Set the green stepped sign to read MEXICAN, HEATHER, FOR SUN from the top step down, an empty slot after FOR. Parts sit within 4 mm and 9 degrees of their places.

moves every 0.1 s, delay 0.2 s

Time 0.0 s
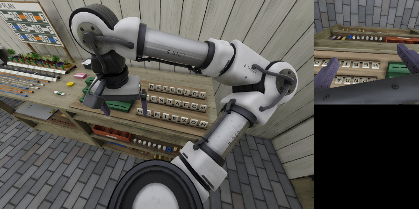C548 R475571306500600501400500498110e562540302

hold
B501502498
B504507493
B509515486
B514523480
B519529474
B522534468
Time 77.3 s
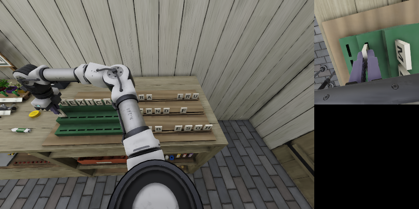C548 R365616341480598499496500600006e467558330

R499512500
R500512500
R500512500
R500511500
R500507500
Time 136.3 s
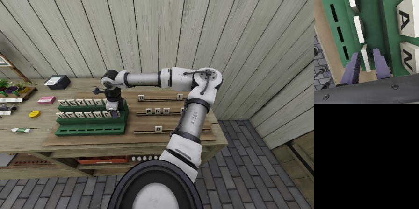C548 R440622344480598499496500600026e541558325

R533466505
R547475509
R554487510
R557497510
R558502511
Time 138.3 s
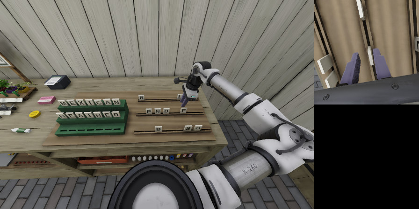C548 R540624362480598499496500600026e584572277

hold
hold
hold
hold
R500512501
R500523501
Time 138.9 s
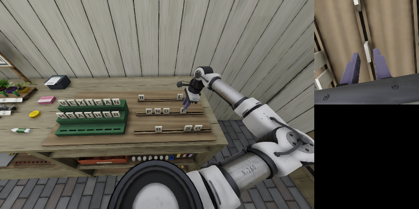C548 R542627362480598499496500600026e584574277

R499526500
R499520500
R500511500
hold
hold
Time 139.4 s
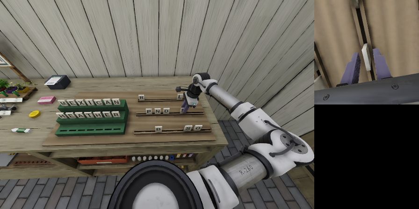C548 R542637362480598499496500600026e584579277

R500499500500500500474
hold
R500500500
hold
hold
hold
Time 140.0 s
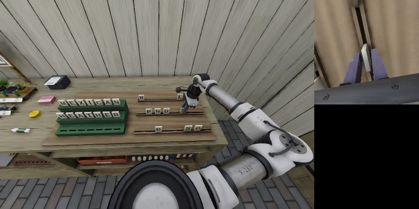C548 R542637363480598499496500600006e584579277

hold
hold
R500488500
R498474499
R488463497
R475461493
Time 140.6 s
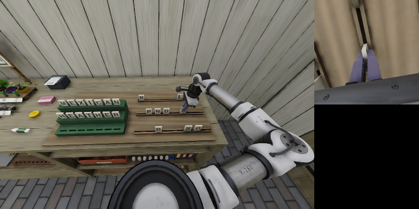C548 R541632362480598499496500600006e584576277

R461467489
R452475487
R447483485
R445487485
R445490485
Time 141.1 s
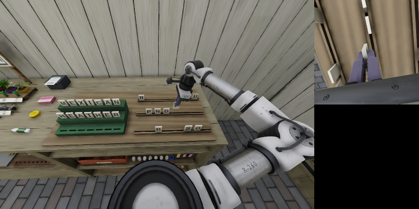C548 R522617357481598499496500600006e582568281

R445492484
R445493484
R444494484
R444496484
R445497484
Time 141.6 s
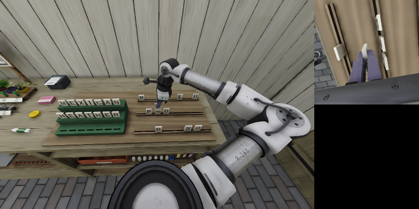C548 R494613349481598499496500600006e576562292

R445497484
R445498483
R445499483
R445499484
R444499486500500500500
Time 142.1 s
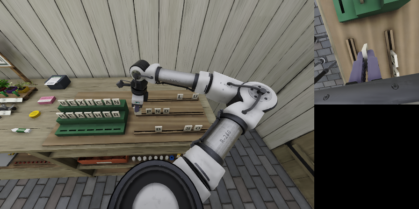C548 R466612341480598499496500600006e563557308

R444499487
R444499489
R443499492
R443499494
R443500494
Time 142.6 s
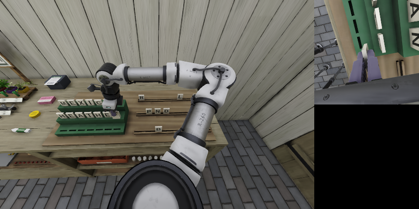C548 R435612334481598499496500600006e540551324

R443500494
R442501494
R442502494
R443504494
R443505494
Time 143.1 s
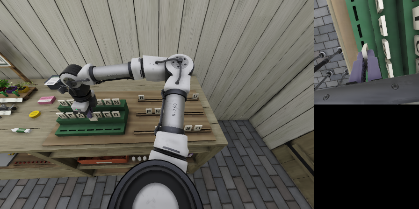C548 R409612332481598499496500600006e511550333

R443507494
R443510494
R444513494
R448518494
R454522495501500500500
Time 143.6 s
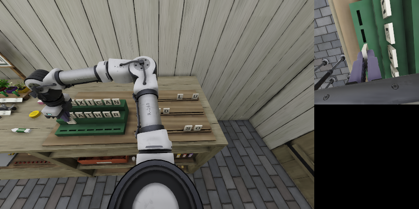C548 R377617328481598499496501600006e483554333

R468523497
R482521498
R494514500
R498506500
hold
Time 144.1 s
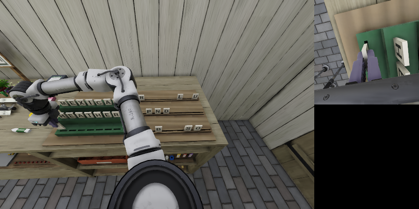C548 R366626326481598499496500600006e468560331

hold
hold
R500504500
R500508500
R500511500
R500511500
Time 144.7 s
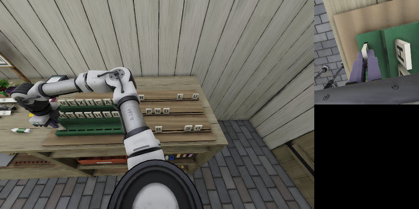C548 R365628326481598499496500600006e467561331

R500512500
R500511499
R500508500
hold
hold
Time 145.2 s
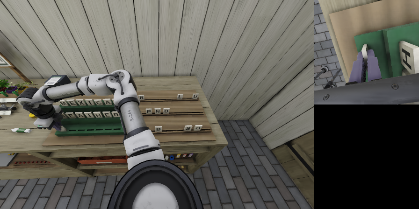C548 R365633326481598499496500600006e467564331

hold
R500499500500500500520
hold
hold
hold
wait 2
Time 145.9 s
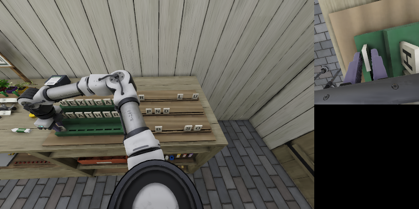C548 R365633326481598499496500600026e467564331

hold
hold
R500487500
R503474500
R518464501
R536465501
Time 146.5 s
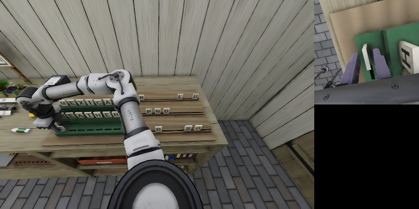C548 R366628326480598499496500600026e468561331

R550472502
R556481501
R559489501
R560493501
R561496501499500500500
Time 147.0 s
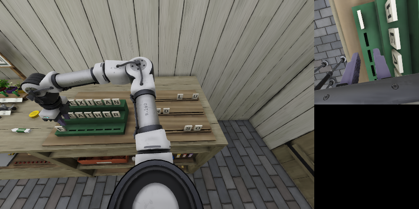C548 R392615327480598500496499600026e491552334

R562498501
R561500501
R561501501
R561502501
R561503501
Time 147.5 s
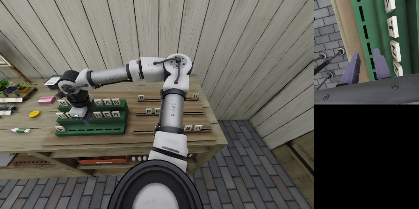C548 R422614328480598500496499600026e522550330

R561503501
R560503501
R560502501
R560500501
R560498501
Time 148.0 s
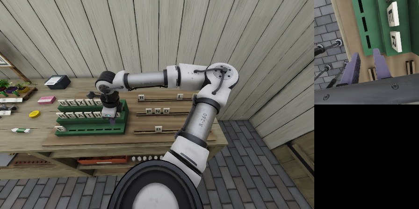C548 R450616329480598500496499600026e552552316

R560498501
R560498501
R560498501
R560497501
R560498501
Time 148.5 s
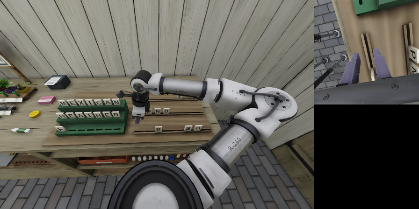C548 R483614329480598500496500600026e575558292

R560499502500500500500
R560500501
R560501501
R560502501
R560504502
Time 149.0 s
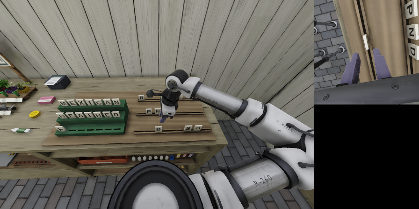C548 R511614330480598500496499600026e586565265

R560506502
R559508502
R559511501
R556516501
R551521501
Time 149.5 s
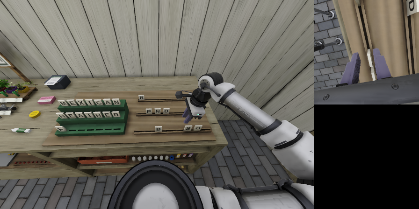C548 R541617330480598499496500600026e589572248

R536523501
R521521501
R508514500
hold
hold
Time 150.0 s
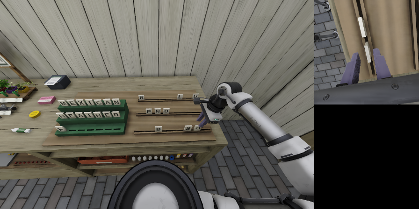C548 R557627330480598499496500600026e589578242

hold
hold
R499512501
R499523501
R499526500
R500519500
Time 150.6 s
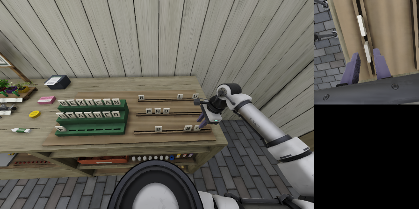C548 R557632330480598499496500600026e589580242

R500510500
R500504500
hold
R500500500500500500474
hold
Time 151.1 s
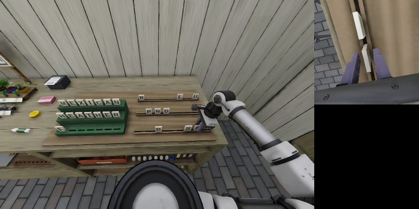C548 R557637330481598499496500600026e589582242

hold
hold
hold
hold
hold
hold
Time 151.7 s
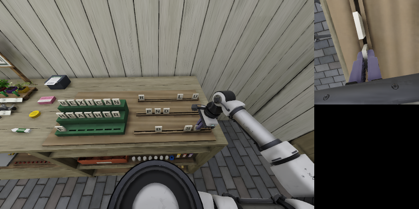C548 R557637330481598499496500600006e589582242

R500487500
R500473500
R496458500
R488452500
R471457500
R457469499
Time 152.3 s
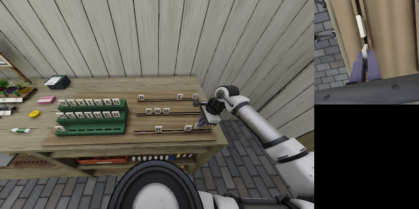C548 R556625330481598499496500600006e589575243

R446483499
R442492499
R441498499
R441500499
R441500499
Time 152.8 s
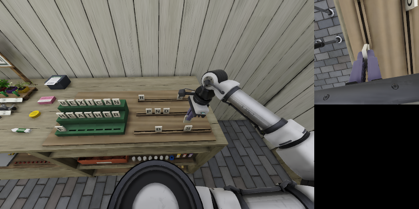C548 R532613330481598499496500600006e588568254

R441500499
R442500499
R442501499
R442501499
R441500499
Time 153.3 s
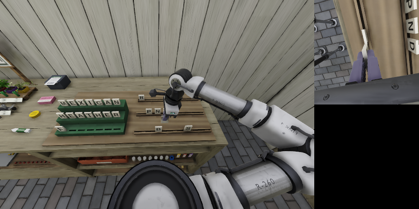C548 R500613330481598499496500600006e583562275

R441500499
R441500499
R442499499500500500500
R442499499
R442499499
